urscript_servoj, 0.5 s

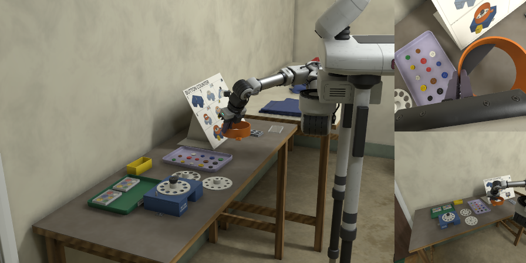R joints 97 106 -80 138 -101 82 86, 605 -202 123, 35 -31 -88, -65 -76 1, 4. Torso joints 560. Base. Camera 363 1716 781, 18 -93 -32, -98 -18 -3
servoj([1.6865, 1.8481, -1.4049, 2.4046, -1.7560, 1.4279, 1.4956])
rq_move(245)
set_torso([0.560])
set_base([0.000, 0.000, 0.0000])

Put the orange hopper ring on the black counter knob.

servoj([1.6686, 1.8078, -1.3370, 2.4374, -1.6929, 1.3317, 1.1646])
rq_move(254)
set_base([0.000, 0.000, 0.0001])
